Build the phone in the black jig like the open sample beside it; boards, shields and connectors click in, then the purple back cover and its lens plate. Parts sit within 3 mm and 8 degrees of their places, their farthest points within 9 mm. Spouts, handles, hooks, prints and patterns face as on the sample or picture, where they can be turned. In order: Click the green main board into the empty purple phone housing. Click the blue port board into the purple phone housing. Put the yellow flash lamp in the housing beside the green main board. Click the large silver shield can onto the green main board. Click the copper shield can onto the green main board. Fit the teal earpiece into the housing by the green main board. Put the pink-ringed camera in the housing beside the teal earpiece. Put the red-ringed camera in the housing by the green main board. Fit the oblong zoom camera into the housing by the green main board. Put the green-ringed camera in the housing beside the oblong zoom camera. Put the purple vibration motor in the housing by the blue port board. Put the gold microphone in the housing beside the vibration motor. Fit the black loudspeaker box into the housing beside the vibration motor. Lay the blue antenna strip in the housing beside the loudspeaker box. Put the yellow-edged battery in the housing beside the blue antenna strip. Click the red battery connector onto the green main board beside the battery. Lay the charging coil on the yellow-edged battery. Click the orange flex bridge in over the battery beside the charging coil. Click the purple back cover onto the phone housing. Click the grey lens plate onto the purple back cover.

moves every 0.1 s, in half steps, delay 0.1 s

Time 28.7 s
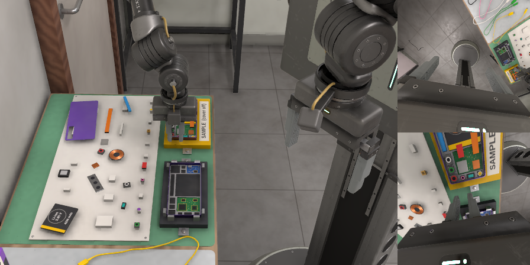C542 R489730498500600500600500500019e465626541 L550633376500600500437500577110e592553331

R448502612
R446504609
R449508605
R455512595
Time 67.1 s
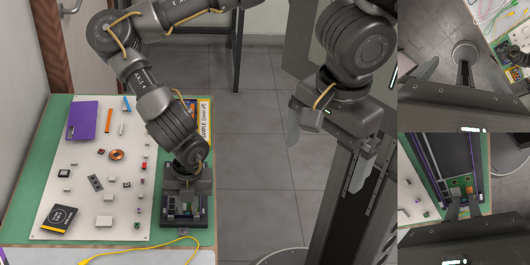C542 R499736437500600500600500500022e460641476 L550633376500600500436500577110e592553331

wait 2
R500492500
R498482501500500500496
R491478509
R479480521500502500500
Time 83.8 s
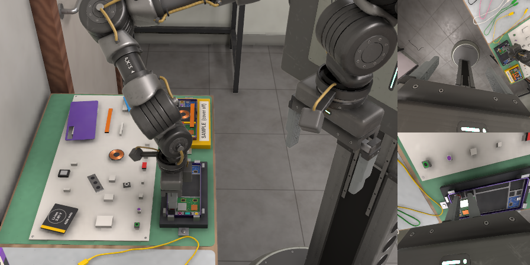C542 R490734444500600500500500600019e456632482 L550633376500600500437500577110e592553331

R499514516
R501514502
R501508493
R501502488
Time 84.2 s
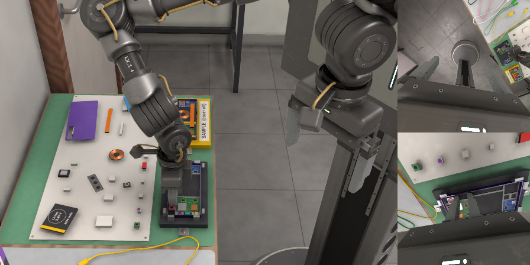C542 R490736447500600500500500600019e456633486 L550633376500600500436500577110e592553331

R500500487
R500500487
R500500491
R500500496
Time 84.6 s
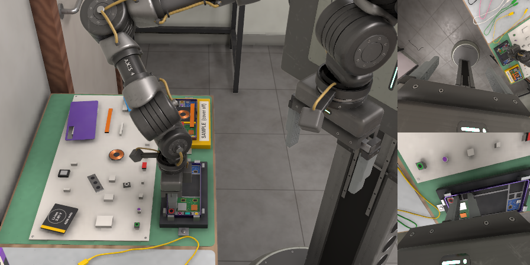C542 R490737444500600500500500600019e456634484 L550633376500600500436500577110e592553331

hold
hold
hold
R500490500
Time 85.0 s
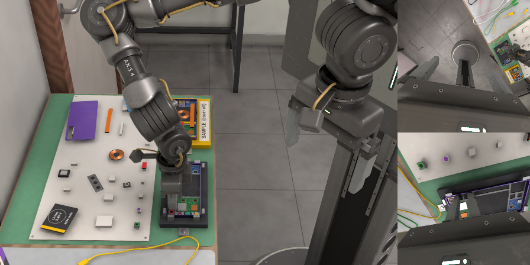C542 R490737444500600500500500600019e457634483 L550633376500600500437500577110e592553331

R500480500500502500508
R493476504500510500500
R483480511500522500500
R467482518500542500500
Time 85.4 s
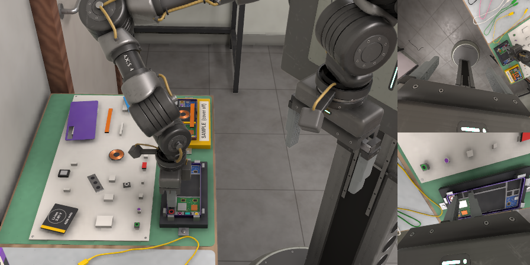C542 R489733444500600500505500600027e456632484 L550633376500600500437500577110e592553331

R453486527500562500500
R442490535500576500500e492482562
R435494540500584500500e495484567
R433498540500588500500e498490565
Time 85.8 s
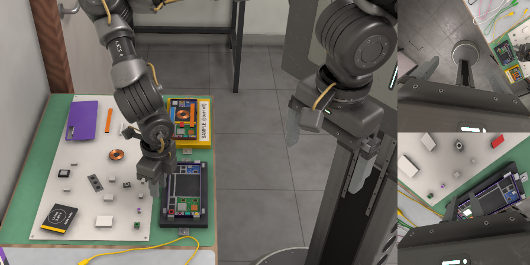C542 R479731450500600500547500588027e454629493 L550633376500600500437500577110e592553331

R434504539500588500500e501496562
R438510537500582500500e504502554
R443516534500574500500e505504542
R453516527500562500500
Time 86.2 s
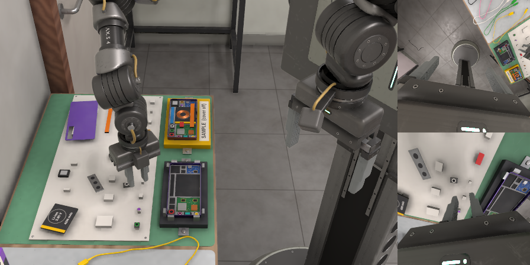C542 R466732458500600500588500547027e454628506 L550633376500600500437500577110e592553331

R463514520498548501500
R478508513500530500500
R488504508500516500500
hold
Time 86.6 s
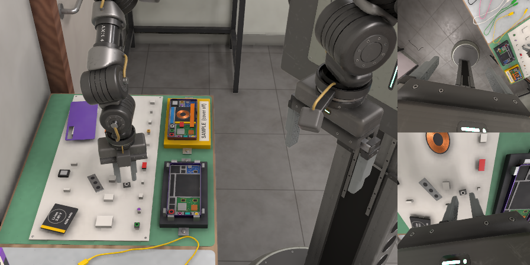C542 R460734462501600500598499518027e455629511 L550633376500600500436500577110e592553331

hold
hold
R500500500
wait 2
R500508500
R500514500500498500500
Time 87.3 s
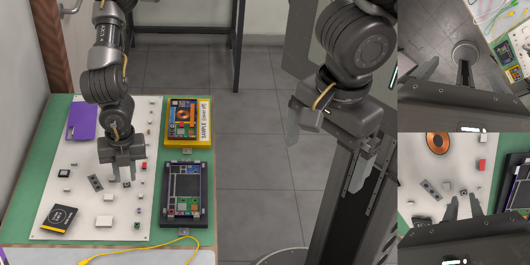C542 R459734462500600500599500517027e455629511 L550633376500600500437500577110e592553331

R500522500501496502500
R502524499501496502500
R502522499
R500516500
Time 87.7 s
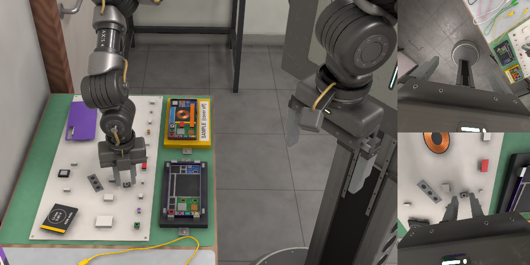C542 R459738462500600500598500519027e456631510 L550633376500600500437500577110e592553331

R500508500
R501504502
hold
R500500500500500500489
